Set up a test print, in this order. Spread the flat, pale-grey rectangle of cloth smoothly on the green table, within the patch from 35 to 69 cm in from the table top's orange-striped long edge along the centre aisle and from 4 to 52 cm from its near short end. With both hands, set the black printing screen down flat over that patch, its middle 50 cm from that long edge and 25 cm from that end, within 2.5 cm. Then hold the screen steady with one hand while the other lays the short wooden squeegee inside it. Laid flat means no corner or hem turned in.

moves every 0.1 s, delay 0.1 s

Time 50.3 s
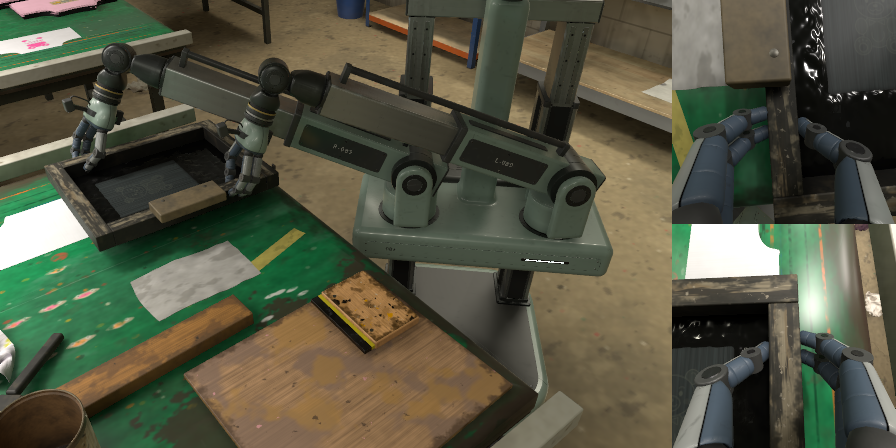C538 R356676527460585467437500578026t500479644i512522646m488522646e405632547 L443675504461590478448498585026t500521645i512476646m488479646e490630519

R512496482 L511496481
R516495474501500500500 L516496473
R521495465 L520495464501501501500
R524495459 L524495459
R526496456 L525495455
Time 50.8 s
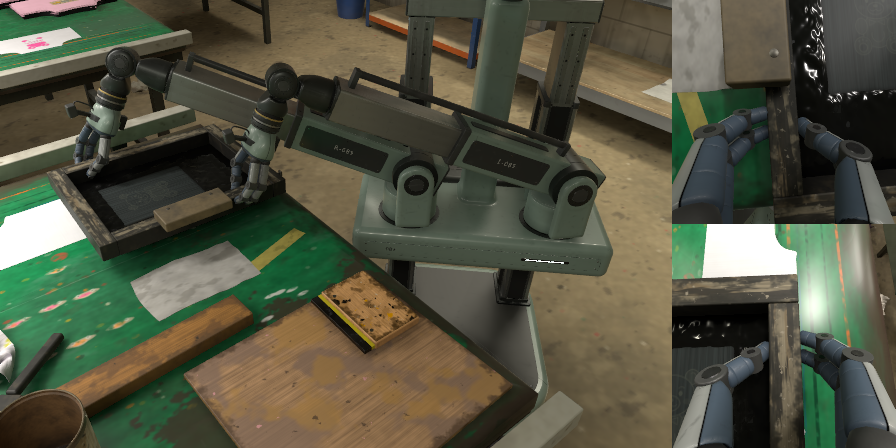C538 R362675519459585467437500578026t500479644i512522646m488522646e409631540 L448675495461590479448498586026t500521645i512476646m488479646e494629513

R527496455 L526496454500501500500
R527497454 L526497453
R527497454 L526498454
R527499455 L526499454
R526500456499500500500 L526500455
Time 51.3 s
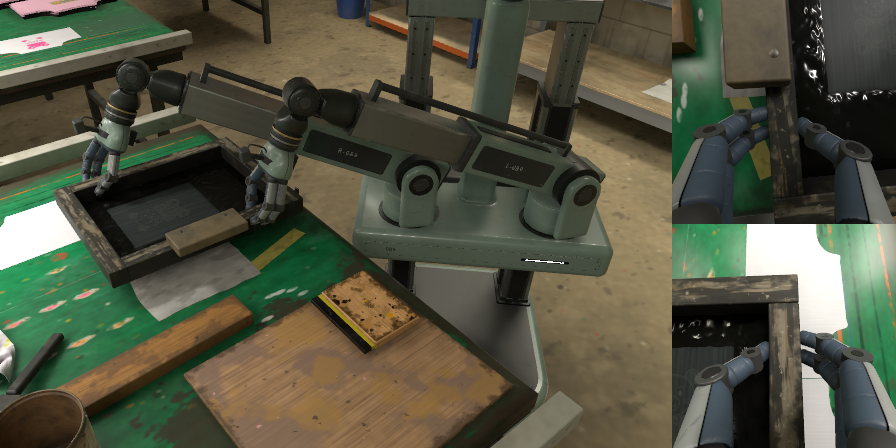C538 R373675499459585468437500578026t500479644i512522646m488522646e421632522 L459675475461590479449498586026t500521645i512476646m488479646e506630494

R524503461 L523503460
R520506467 L519507467
R515511476500500500500 L514511476
R510514485 L509515485
R506516492 L505516492
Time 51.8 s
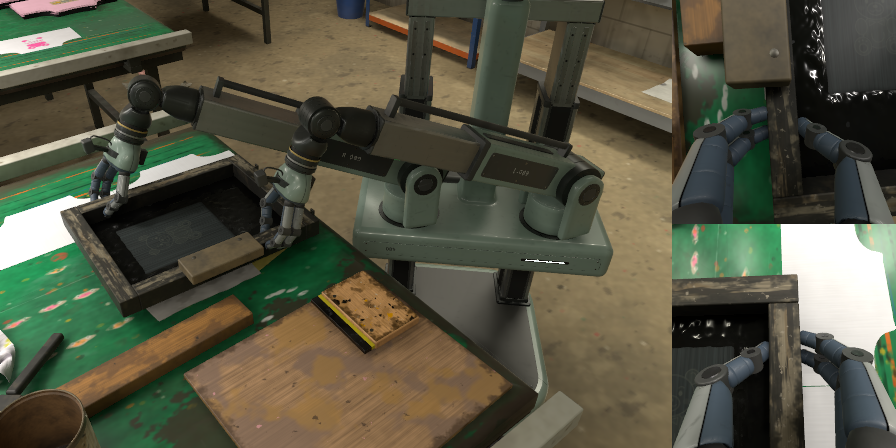C538 R380678487459585468438500578026t500479644i512522646m488522646e427634513 L466678463461590479449498586026t500521645i512476646m488479646e512632485

R503515497 L503515497
R502513499 L502513500
R502510500 L501510500
R502506500 L501507500
R501504500 L501507500500501500500
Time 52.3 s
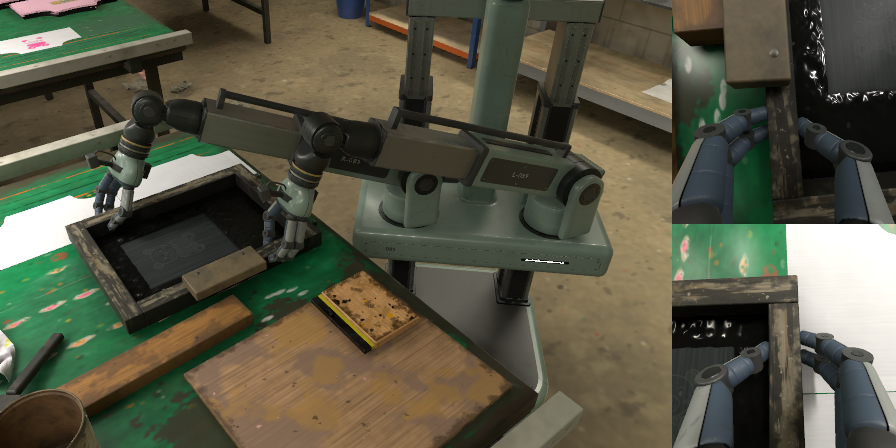C538 R381685486459585468438500578026t500479644i512522646m488522646e429640511 L467683461460589479449498586026t500520645i512476646m488479646e513637483

R501502499
R501503499 L501507500
hold
hold
R501498499 L501498499500501500500
hold
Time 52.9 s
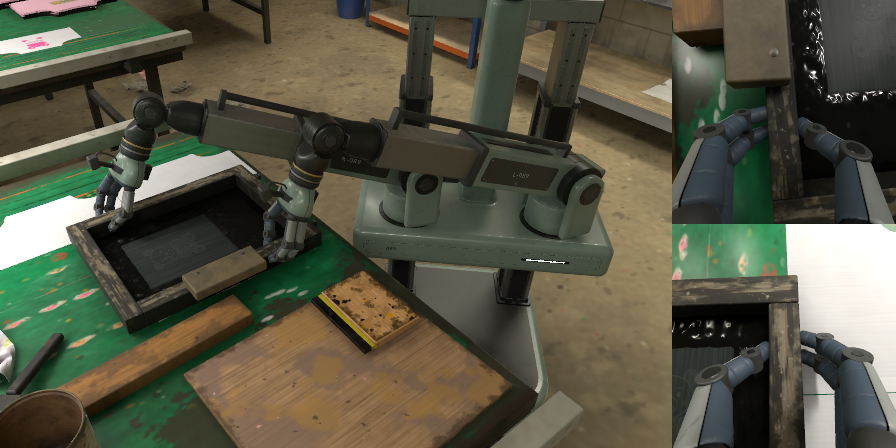C538 R381685486459585467438500578026t500480644i512522646m488522646e429641511 L467683462460589478449498586026t500520645i512476646m488479646e513638483

hold
hold
hold
R501497500 L501498500
hold
hold
Lt500471486i500525490m500524490
L501497500
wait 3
R501499500t500524490i500478492m500479493 L501499500500500500500t500475489i500522492m500521492
Rt500510497i500490498m500491498 Lt500489496i500509497m500509497
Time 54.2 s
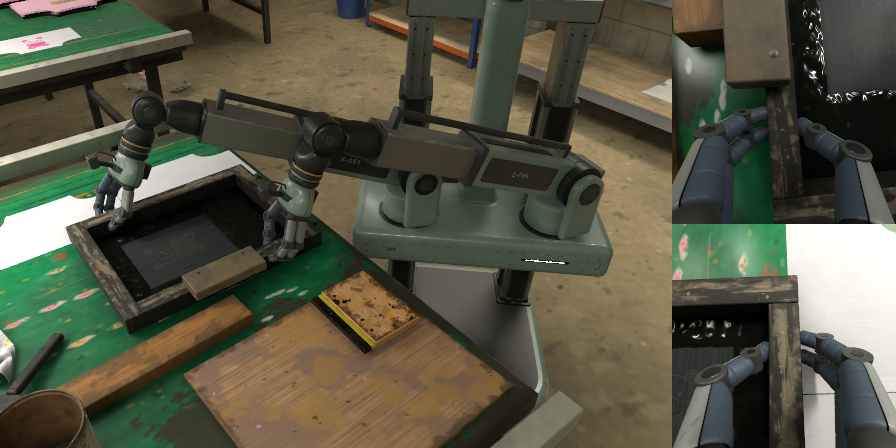C538 R381685486459585468438500578026t500479645i512523646m488522646e429641511 L467683462460589479449498586026t500521645i512476646m488478646e513638483

Rt500499500i500501500m500501500 Lt500501500i500499500m500499500
Rt500497500i500503500m500503500 Lt500503500i500497500m500497500
R501499499t500496500i500504500m500504500 Lt500504500i500496500m500496500
Rt500491500i500508500m500508500 Lt500510500i500492500m500492500
Rt500491500 Li500494500
Rt500494500i500504500 Lt500506500i500498500
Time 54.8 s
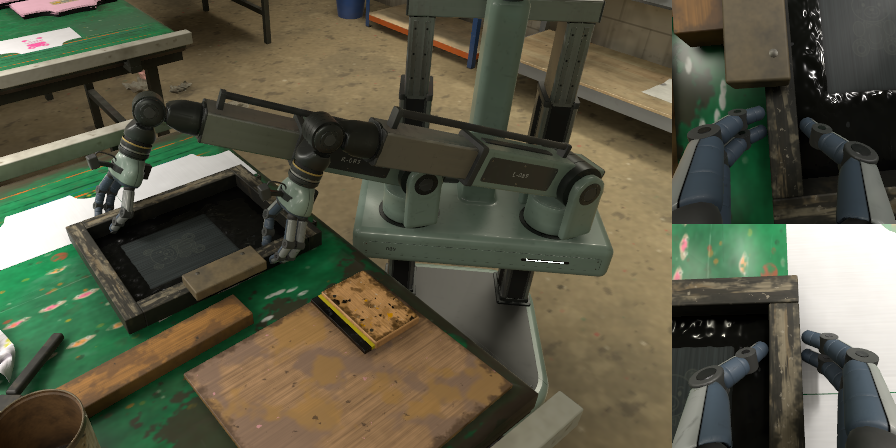C538 R381685486459585467438500578040t500472645i512529647m488528647e429641511 L467683462460589479449498586040t500529645i512470647m488472646e513638483

Rm500502500
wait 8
R501498501
hold
hold
hold
R500497499 L503499501
R500494499 L505498502
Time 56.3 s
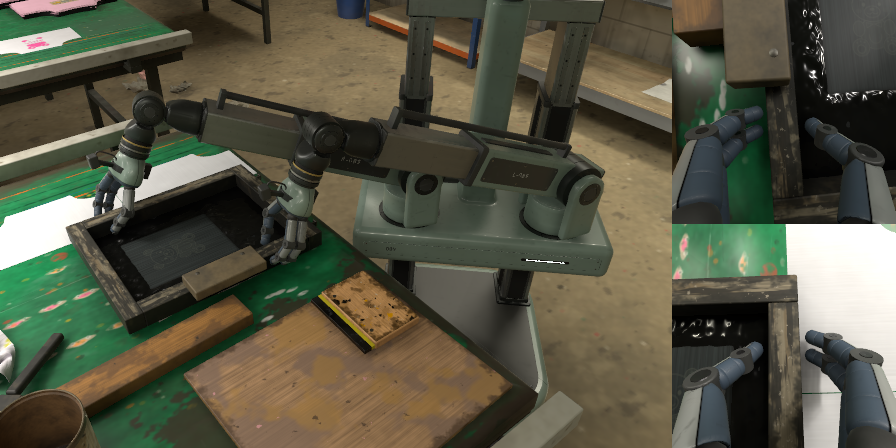C538 R381685486459585467438500578047t500468645i512531647m488532647e429641512 L467683462460589479449498586046t500532645i512469647m488469646e513638483

R501484499 L509488504
R502473498 L513476504501499500500
R505464494 L520467497501497500500
R509462488500500499500 L526466486500495500500
R518466477501500498500 L533471467500492501500
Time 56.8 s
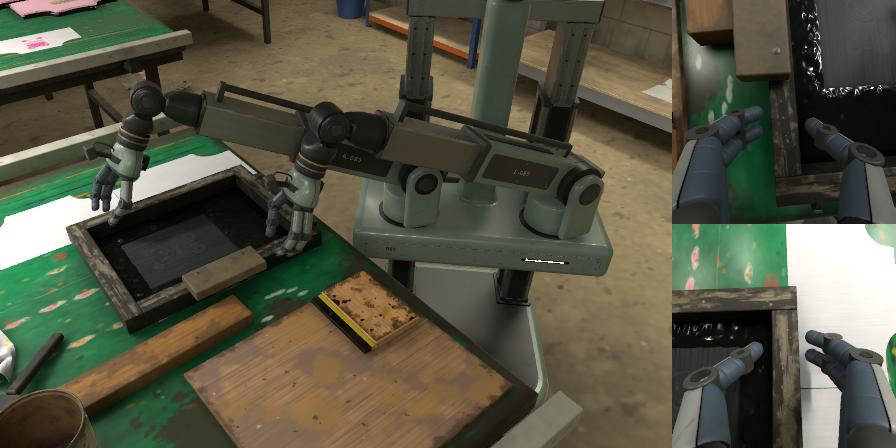C538 R381678486459585467438500578047t500468645i512531647m488532647e429635511 L471678463461589479449498586046t500532645i512469647m488469646e516633484

R527474466501499497500 L538477450499489501500
R538485453501499496500 L544484437499486501500
R547493444501498495500 L548488430499485501500
R555498439502498494500 L553491428499484502500
R560500439502498494500 L556492428499484502500
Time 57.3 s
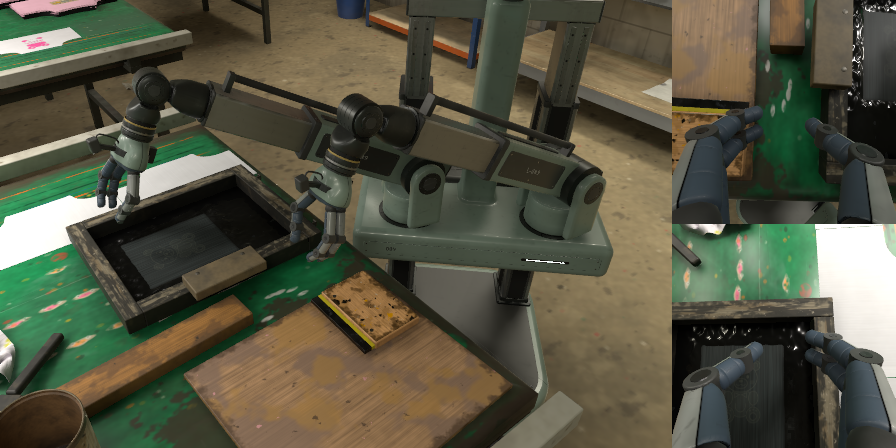C538 R393669472463587468437502578047t500468645i512531647m488532647e436627499 L486669444463589472436498577046t500532645i512469647m488469646e528626472

R563500442502498495500 L560492430499484501500
R566500445502499495500 L562491433499484501500
R568500448503499495500 L565491436499484501500
R571500451503499495500 L568491439498483501500
R573500455503499496500 L571492443498483501500
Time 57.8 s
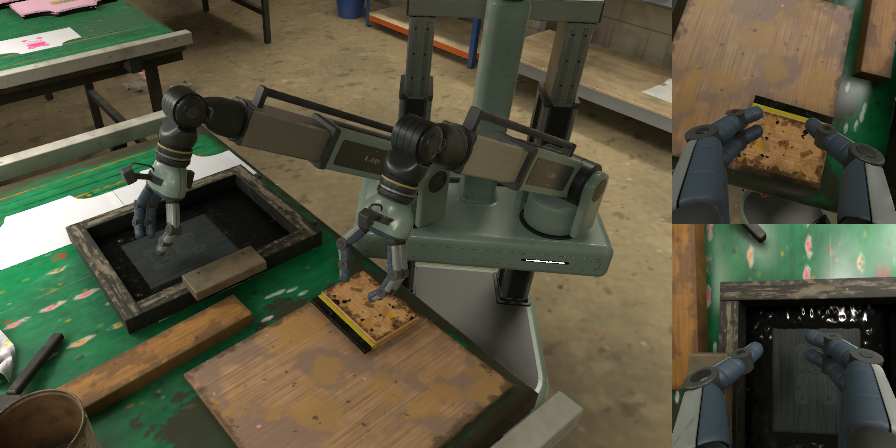C538 R421669447471591471435504576047t500468645i512531647m488532647e459626476 L513665414469588463420496559046t500532645i512469647m488469646e550624450

R575500459503499496500 L572492447498484501500
R578500463 L567493453498485501500
R579500466503500497500 L559493461499487500500
R581500471503500497500 L545495471499490500500
R582500475503501497500 L532496481499493500500
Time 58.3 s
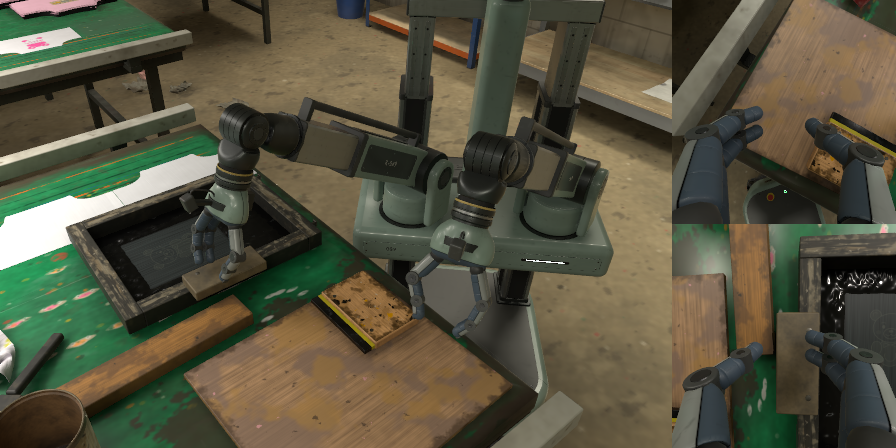C538 R452670432475593475435503576047t500468645i512531647m488532647e484625463 L540663394476586456409496541046t500532645i512469647m488469646e568622439

R583499480503501498500 L518498490
R584500485 L509498496
R585500490502501499500
R584500495502502499500
R578499499502502499500
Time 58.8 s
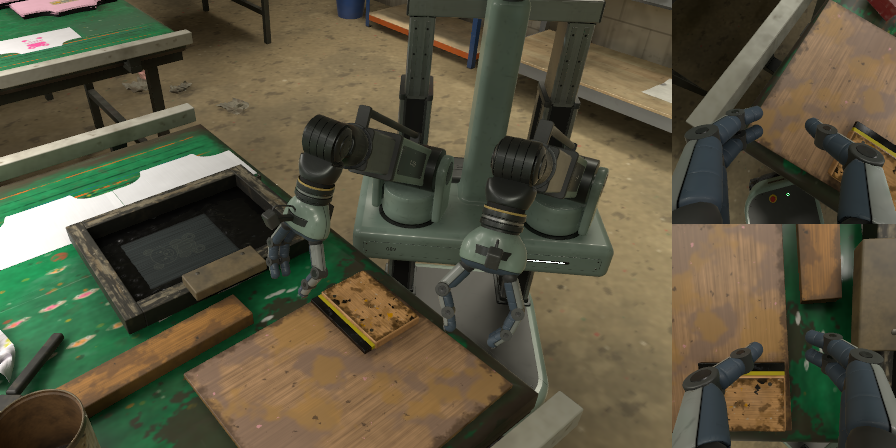C538 R486670425476595478436502577047t500468645i512531647m488532647e511626457 L547662391478586454407497537046t500532645i512469647m488469646e571622437

R569499501502502500500
R553500502
R538500503
R521500502
R510499501
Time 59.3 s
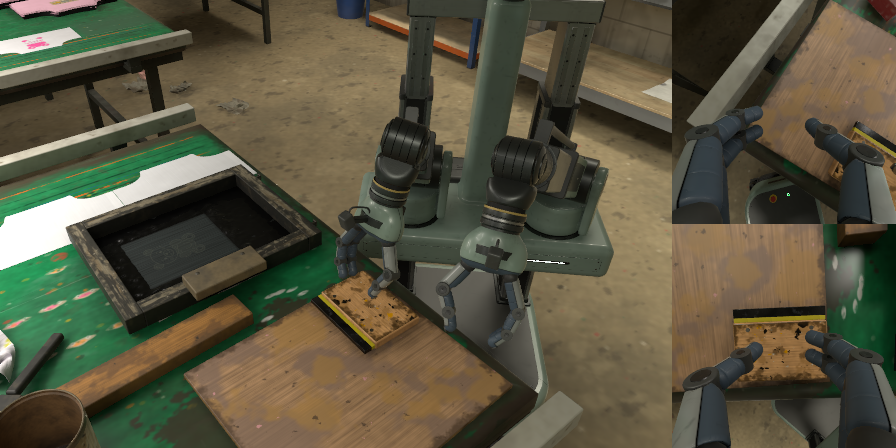C538 R510670426475595481438500579047t500468645i512531647m488532647e529626458 L547662391478586454407497537046t500532645i512469647m488469646e571622437

hold
hold
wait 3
L500500500
R499500501 L499500500
hold
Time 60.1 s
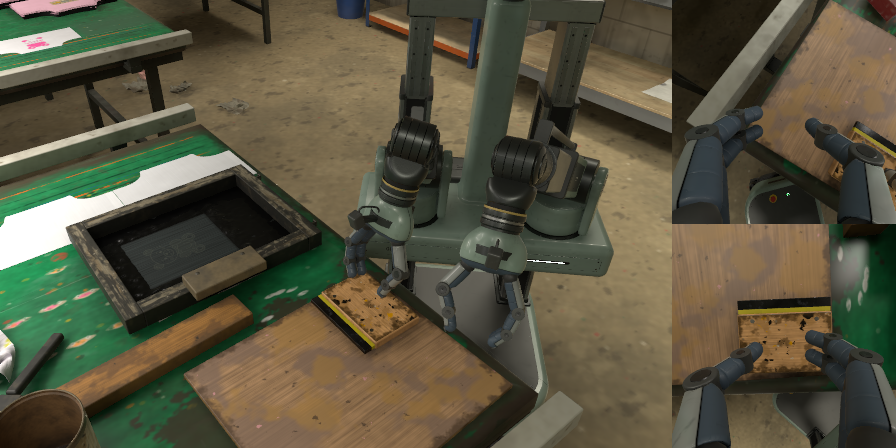C538 R511670426476595481438500578047t500468645i512531647m488532647e529626458 L547662391478586454407497537046t500532645i512469647m488469646e571622437

hold
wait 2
Rt500496502i500504501m500504501
Rt500478503i500522502m500522502
Rt500453495i500544496m500544496
Rt500442483i500558486m500558486
